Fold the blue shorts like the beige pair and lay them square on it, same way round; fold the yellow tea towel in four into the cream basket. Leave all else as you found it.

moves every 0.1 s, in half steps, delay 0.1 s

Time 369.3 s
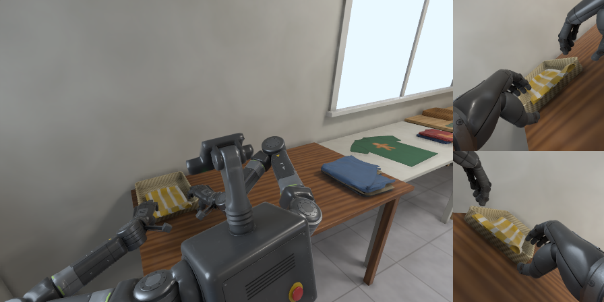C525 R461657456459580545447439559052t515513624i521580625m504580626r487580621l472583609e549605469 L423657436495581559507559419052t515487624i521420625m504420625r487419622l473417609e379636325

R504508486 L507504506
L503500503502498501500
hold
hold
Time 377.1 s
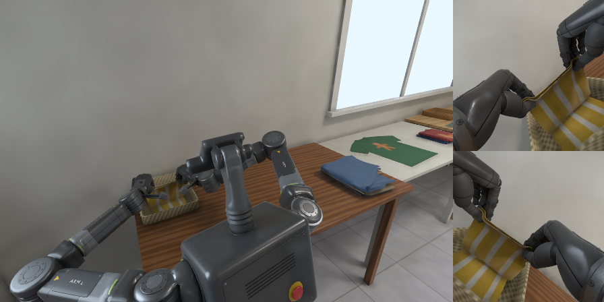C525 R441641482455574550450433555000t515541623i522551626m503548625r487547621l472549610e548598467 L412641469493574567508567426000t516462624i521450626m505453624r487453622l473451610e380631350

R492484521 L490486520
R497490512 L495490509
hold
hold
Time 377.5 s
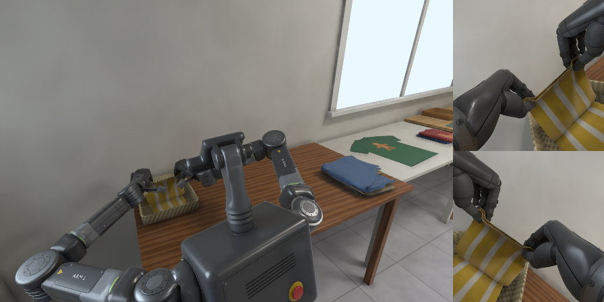C525 R439638487455574549450433555000t515541623i522551626m503548625r487547621l472549610e548597467 L410638474493574566508567426000t516462624i521450626m505453624r487453622l473451610e381630353

hold
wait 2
R501494504 L499494504
R499488510 L495490509502500501500
R496482515501500502500 L494482515
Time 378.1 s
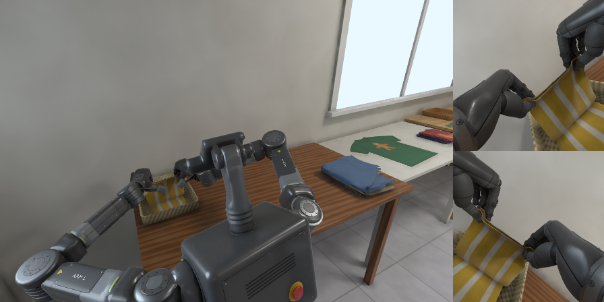C525 R439638487455574549450433555000t515541623i522551626m503548625r487547621l472549610e548597467 L410638474493574566508567426000t516462624i521450626m505453624r487453622l473451610e381630353

R495478519503500503500 L491478518504500501500
R491472526505500504500e499494496 L487470525506500502500
R489466532505500505500e495492496 L485466531506500502500
R486462536505500505500 L484462535506498502500
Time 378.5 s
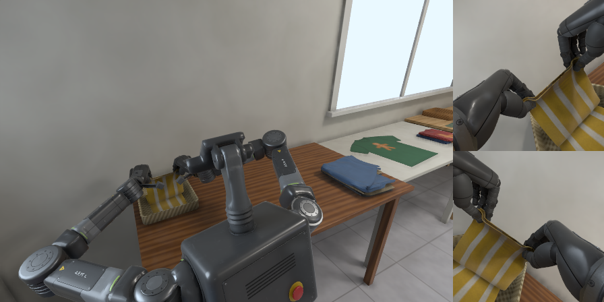C525 R437634491454573551451431554000t515541623i522551626m503548625r487547621l472549610e548597467 L408634478493573568508569428000t516462624i521450626m505453624r487453622l473451610e382628356

R486458538505500505500 L482458535506498502500
R486458538505500504500 L482460536508500502500
R485460539505500504500 L481460538508500500500
R485460539507500506500 L481462538508500500500
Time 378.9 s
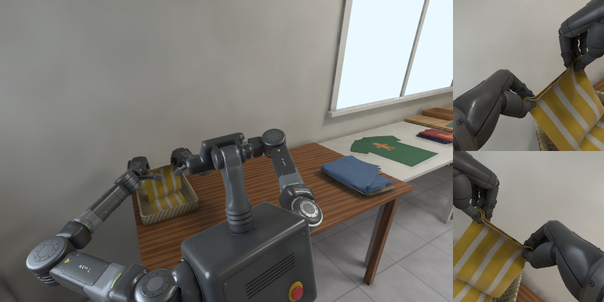C525 R434627498452570553453428552000t515541623i522551626m503548625r487547621l472549610e547595466 L405627485492570571508571430000t516462624i521450626m505453624r487453622l473451610e384626361

R485462539507500506500e486500498 L482460536508500500500
R485460539507500506500e485496496 L482458536508500502500e514476531
R485460539505500505500e483496495 L484460537508500502500e516474531
R486460538505500505500e484500498 L482458536508498502500
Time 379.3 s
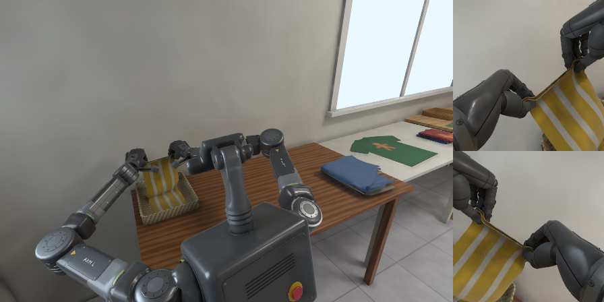C525 R431620506450566555455425549000t515541623i522551626m503548625r487547621l472549610e545595466 L401621493492567574508575434000t516462624i521449626m505453624r487453622l473451610e386623367

R486460538505500505500e482504499 L484464537508500502500
R486462538507500506500e482506499 L482464536508500502500
R486462538507500506500e478504498 L482464536508500502500
R486466538507500506500e478506498 L482464536508498500500
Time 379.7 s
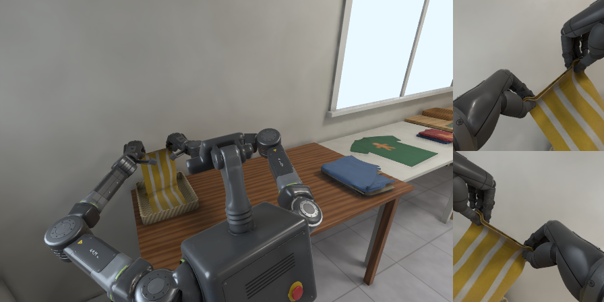C525 R427613514447563557458422547000t515540623i522551626m503548625r487547621l472549610e542594465 L398613501491563577507578438000t516462624i521449626m505453624r487453622l473451610e390618372

R486462538509500506500e476506498 L484462537510500501500
R486466538509500506500 L482466535510500501500
R486464538509500506500 L482466535510500503500
R486466536507500506500 L485466533508498502500
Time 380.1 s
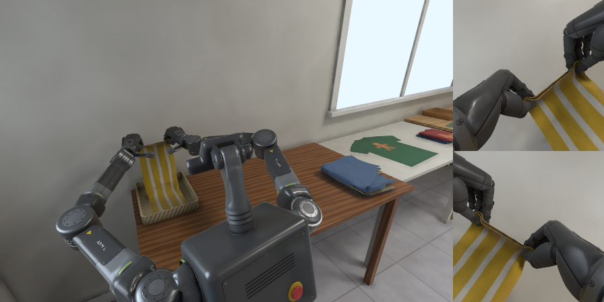C525 R424607522445558560461419543000t515540623i522551626m503548625r487547621l472549610e537595464 L394607509491558581506581442000t516462624i521449626m505453624r487453622l473451610e394614379

R487468532507500506500 L487468532508500502500
R491474526507500506500 L489476526508500500500
R492478523 L490478520508500500500
R495482517503500503500 L494484515
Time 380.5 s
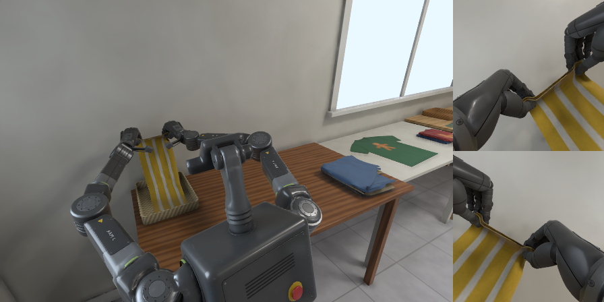C525 R421601528443554562464416540000t515540623i522551626m503548625r487547621l472549610e533597464 L391601516491554584506584446000t516462624i521449626m505453624r487453622l473451610e401608385

R495484511503500503500 L494484509504498501500
hold
L501496496
hold
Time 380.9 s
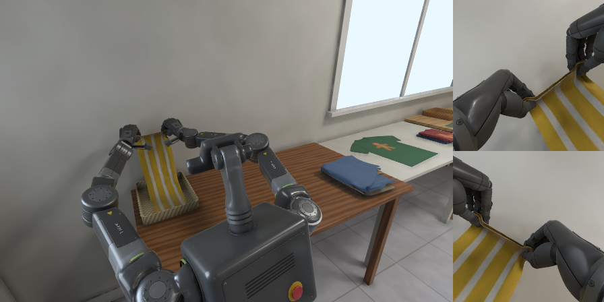C525 R419598531442552563465414538000t515540623i522551626m503548625r487547621l472549610e530598464 L390598519490552585506586449000t516462624i521449626m505453624r487453622l473451610e405605388

hold
hold
hold
hold
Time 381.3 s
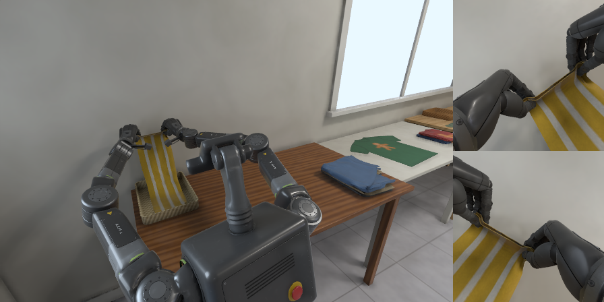C525 R419599531442552563465414538000t515540623i522551626m503548625r487547621l472549610e530598464 L390598519490552585506586449000t516462624i521449626m505453624r487453622l473451610e405605388

hold
hold
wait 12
R504504499 L503506497
R504512501 L504514499498500499500
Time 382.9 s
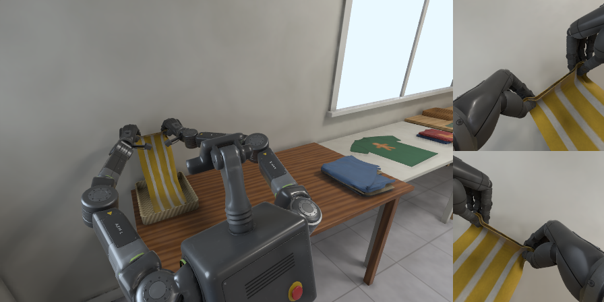C525 R419599531442552563465414538000t515540623i522551626m503548625r487547621l472549610e530598464 L389598519490552585506586449000t516462624i521449626m505453624r487453622l473451610e405605388

R505522505499500498500 L506526502
R506528508e493512504 L506530502498500501500
R506532508497500497500 L506536502496500501500
R505534505 L506534502
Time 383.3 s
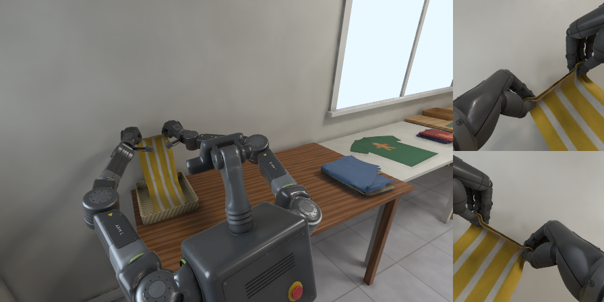C525 R420603532443553563464415539000t515540623i522551626m503548625r487547621l472549610e530600464 L390603520490553584506585447000t516462624i521449626m505453624r487453622l473451610e405608389

R507532506497500497500 L508532502496500499500
R507532506 L506534502
R505526505 L506526502498500499500
R503520503498500499500 L504524499498500499500
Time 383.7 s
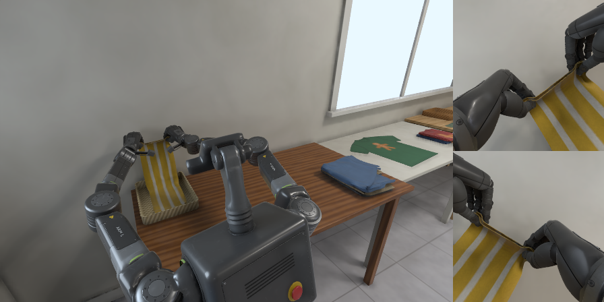C525 R420610534444555562463416541000t515540623i522551626m503548625r487547621l472549610e530603465 L391609521490555583506583445000t516462624i521449626m505453624r487453622l473451610e405611390

R504510501
R502500499
L504498495
hold
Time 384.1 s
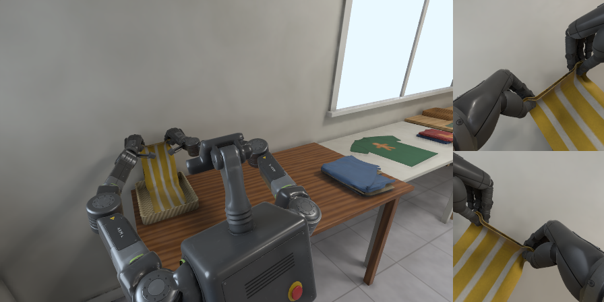C525 R420613535444556561463417541000t515540623i522551626m503548625r487547621l472549610e531605466 L391613522491556582507583444000t516462624i521449626m505453624r487453622l473451610e406613391

hold
hold
hold
hold
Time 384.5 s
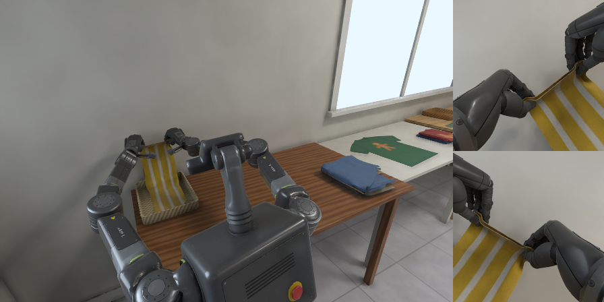C525 R420613535444556561463417541000t515540623i522551626m503548625r487547621l472549610e530605466 L391613522491556582507583444000t516462624i521449626m505453624r487453622l473451610e406613391

hold
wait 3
R503504497499500498500 L504506493498500501500
R505512495 L506512491496500501500
R506518493497500497500 L506520491496500499500
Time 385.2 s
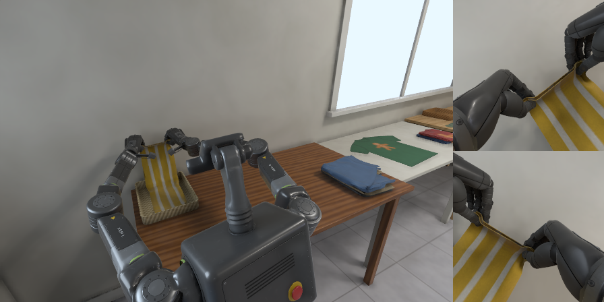C525 R420614535444557561462418542000t515540623i522551626m503548625r487547621l472549610e530605466 L391614522490557582506582444000t516462624i521449626m505453624r487453622l473451610e406613391

R505520495497500497500 L506522491494500498500
R504520495495500496500 L505524491
R504518495497500497500e497498497 L505514491496500501500
Re497498497 L505512491
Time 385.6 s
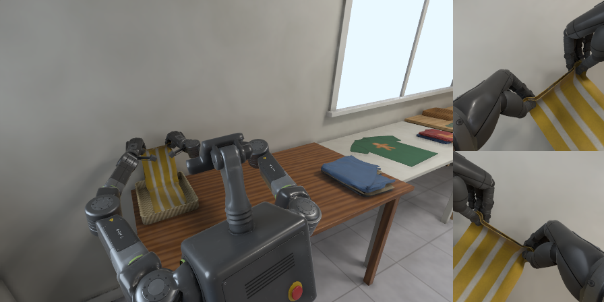C525 R421618534446559559460420544000t515540623i522551626m503548625r487547621l472549610e531606466 L392618521491559580507580441000t516462624i521449626m505453624r487453622l473451610e405615390

R503500497
hold
hold
hold
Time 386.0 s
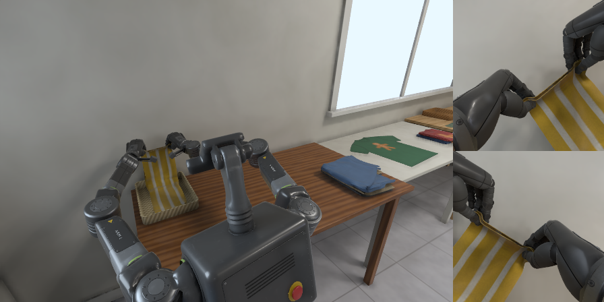C525 R421620534446560559460420544000t515540623i522551626m503548625r487547621l472549610e531605466 L392619521491560579507580440000t516462624i521449626m505453624r487453622l473451610e404616390

hold
hold
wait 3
R504500493499500498500 L505500491498500499500
R508502488 L508504486
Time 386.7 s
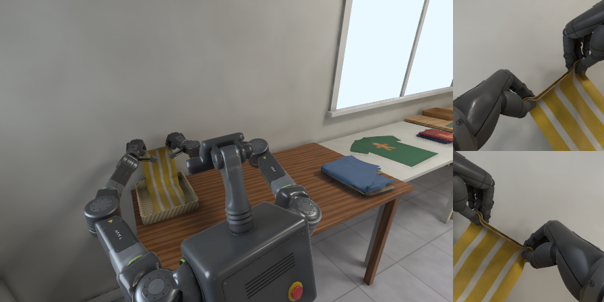C525 R421620534446560559460420545000t515540623i522551626m503548625r487547621l472549610e531605466 L392620521491560579507580440000t516462624i521449626m505453624r487453622l473451610e404616390

R510506480497498497500 L510510478496500499500
R513512476497500497500 L513516475494500498500
R514518473495500495500 L515518469494500500500
R517522469495500495500 L518522465492500500500
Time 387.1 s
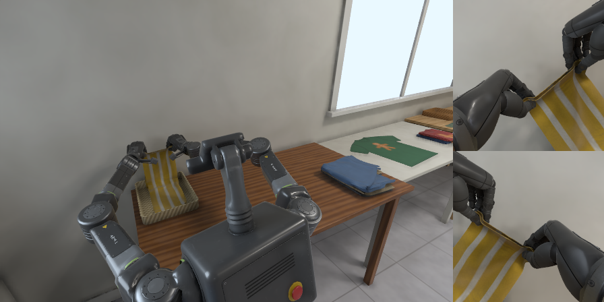C525 R423622530447562558458422546000t515541623i522551626m503548625r487547621l472549610e533604467 L393622517491563577507578438000t516462624i521449626m505453624r487453622l473451610e401619387

R517522467495500495500 L518524464492500500500
R518524465495500495500 L518524465492500498500
R518526465493500494500e518494501 L518528465492500498500
R517528467e514496502 L518528465494500498500
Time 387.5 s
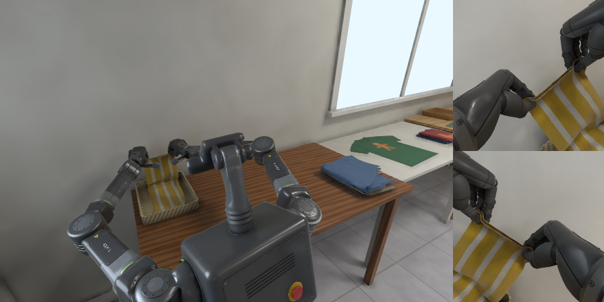C525 R426627524450566555455425549000t515541623i522551626m503548625r487547621l472549610e537603467 L396627511491567574508575434000t516462624i521449626m505453624r487453622l473451610e396624382

R517526467495500496500 L518528465494500500500
R517528467495498496500 L516528465494502500500
R517526467495498495500 L518528465494502500500
R517530467495500495500 L518530465494500498500
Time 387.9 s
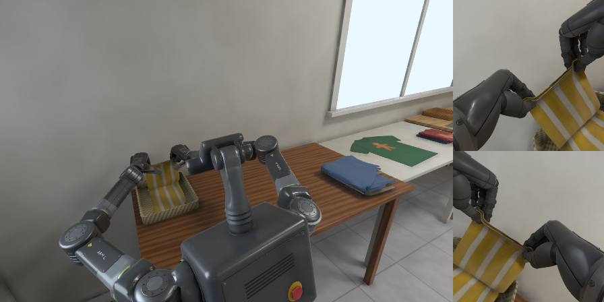C525 R429633518451570553453428551000t515541623i522551626m503548625r487547621l472549610e541603468 L400633505492570571508572431000t516462624i521449626m505453624r487453622l473451610e392628377

R517530467495500495500 L518532465492500498500
R517532469495500496500 L515532467492500500500
R514528471497500497500 L515530469494500500500
R513526475497500497500e504504501 L512526472496500501500
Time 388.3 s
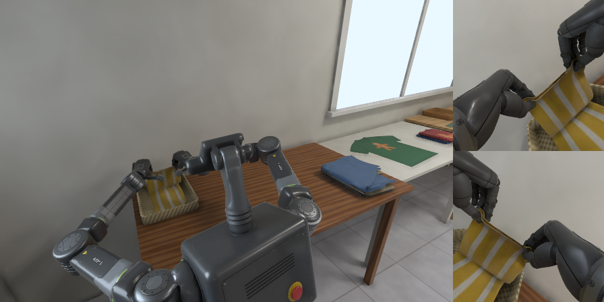C525 R432640512453573551451431554000t515541623i522551626m503548625r487547621l472549610e544604469 L403640498492573568508569428000t516462624i521449626m505453624r487453622l473451610e389632372

R510518480 L510520478496500499500
R508512486499500498500 L507512483
R506508491 L505508491
hold
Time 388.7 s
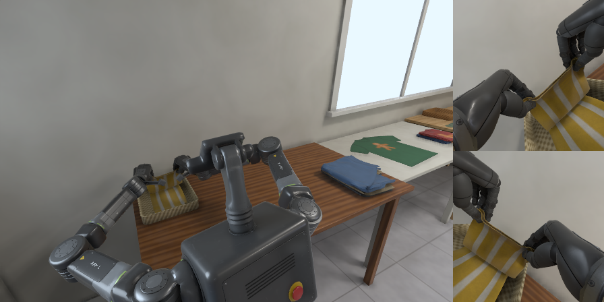C525 R433644508455574550450433555000t515541623i522551626m503548625r487547621l472549610e545605469 L404644495492574567509567427000t516462624i521449626m505453624r487453622l473451610e388635369

hold
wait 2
R503492497 L504494495
R504488493 L505490491
R505482489 L506484487
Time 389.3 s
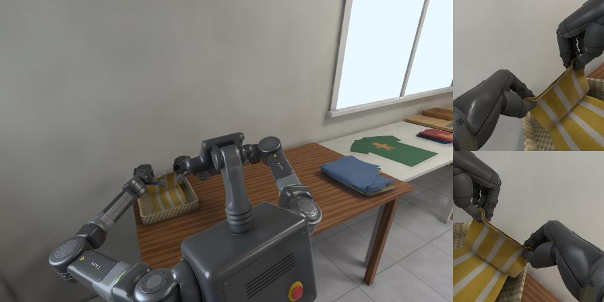C525 R434644508455574550450433555000t515541623i522551626m503548625r487547621l472549610e545605469 L405644494492574567509567426000t516462624i521449626m505453624r487453622l473451610e388635369

R508480488 L506480485
R508478486 L506478485
R508478486 L506478485
R506478485 L506478485
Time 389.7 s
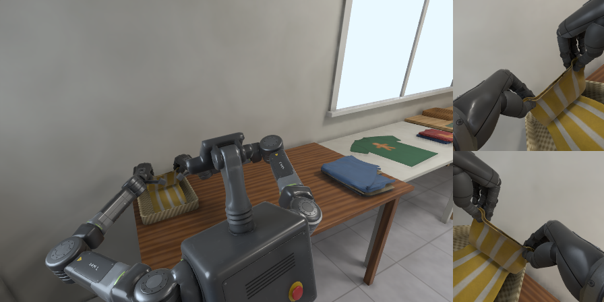C525 R435641505455574550450433555000t515541623i522551626m503548625r487547621l472549610e546603469 L406641492492574567509567426000t516462624i521449626m505453624r487453622l473451610e387634368

R506478487 L506480485e494480492
R505480489 L506482487e493480494
R505484491e501488496 L505486489e497486497
R504490495 L502490492e499496498
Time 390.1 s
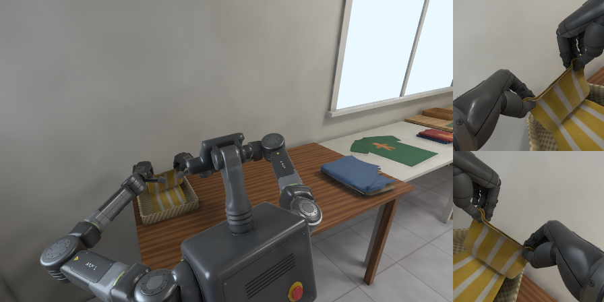C525 R436638503455574550450433555000t515541623i522551626m503548625r487547621l472549610e547601468 L406637490492574567509567427000t516462624i521449626m505453624r487453622l473451610e386631366

Le500498500
hold
hold
hold
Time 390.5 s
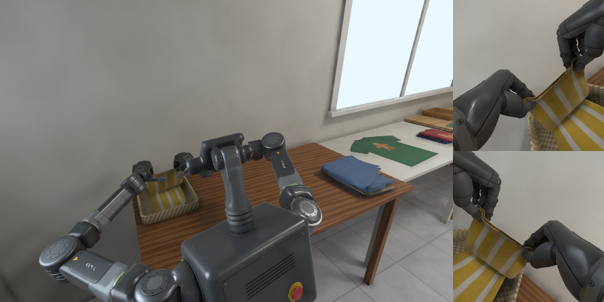C525 R436637503455574550450433555000t515541623i522551626m503548625r487547621l472549610e548600468 L407637489492574567509567426000t516462624i521449626m505453624r487453622l473451610e386631366

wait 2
R502496499
R503500497 L504502495498500499500
R504506493498500499500 L504508493
R505514489 L505518489496500501500
R508522488499500498500 L506524485
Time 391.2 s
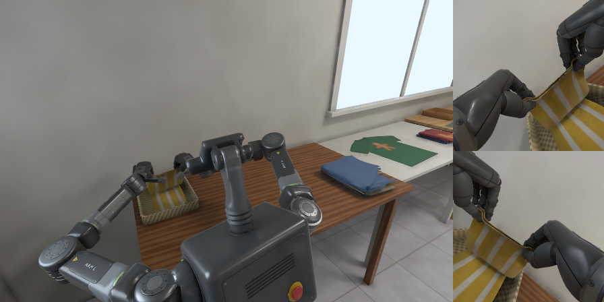C525 R436638502455575549450434555000t515541623i522551626m503548625r487547621l472549610e548600468 L407638489492575566509567426000t516462624i521449626m505453624r487453622l473451610e386631365

R509530484497500497500 L509530482496500501500
R509532482497500497500 L510532480496500499500
R510532480497498497500e501508502 L510534480494500498500
R510534480497498497500 L510534478494500498500
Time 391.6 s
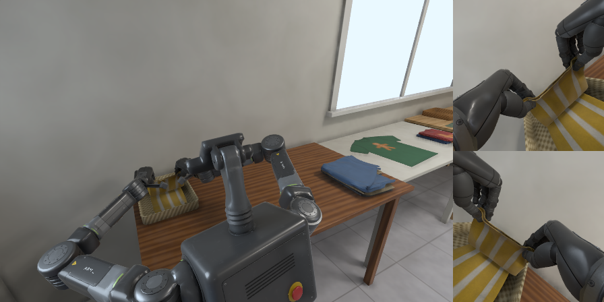C525 R437644499457576548449435557000t515541623i522551626m503548625r487547621l472549610e548602469 L408644486492576564509565424000t516462624i521449626m505453624r487453622l473451610e385634363

R510534480497500497500 L510534478494500500500
R510536478495500496500 L510536478
R510532480495500496500 L510534478494500500500
R512532480495500496500 L510532478494500498500
